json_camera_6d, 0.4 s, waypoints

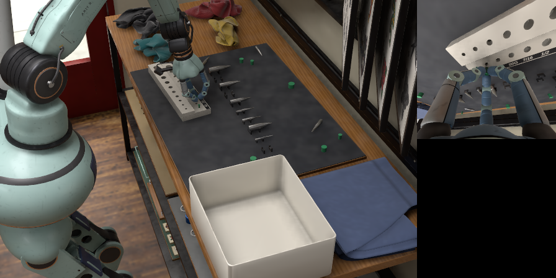R -37 -134 1926, 24 76 60, 50 -63 59, 5, tips 0 -10 146, 10 6 146, -9 5 146. Base. Camera 1151, -3 -78 -62
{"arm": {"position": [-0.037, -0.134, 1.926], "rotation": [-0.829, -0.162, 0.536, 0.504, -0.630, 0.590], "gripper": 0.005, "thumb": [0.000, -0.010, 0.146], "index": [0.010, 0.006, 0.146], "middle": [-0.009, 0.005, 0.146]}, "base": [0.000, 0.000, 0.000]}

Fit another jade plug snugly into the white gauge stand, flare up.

{"arm": {"position": [-0.039, -0.128, 1.931], "rotation": [-0.829, -0.162, 0.535, 0.504, -0.630, 0.590], "gripper": 0.000, "thumb": [0.000, -0.009, 0.146], "index": [0.007, 0.004, 0.145], "middle": [-0.006, 0.004, 0.145]}, "base": [-0.001, 0.000, 0.000]}
